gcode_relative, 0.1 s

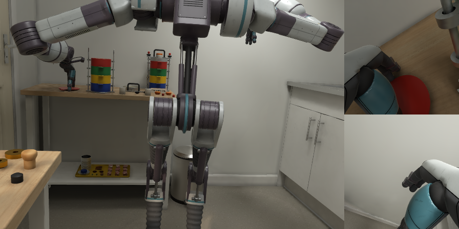R 650 -428 1158, 0 0 -100, 100 0 0, 119, tips 21 -14 152, 30 130 154, 6 130 155. L 562 684 796, 6 2 -100, -97 -24 -6, 119, tips 21 23 147, 30 -133 152, 5 -115 154. Base. Camera -1186 60 1023, 98 -1 -20, 0 -100 7

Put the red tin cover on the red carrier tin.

T2 G91 G1 X0.0 Y0.0 Z0.0 A0.0 B0.0 C0.0 S111.7
T2 M100 (middle) 0.0 2.7 -0.3
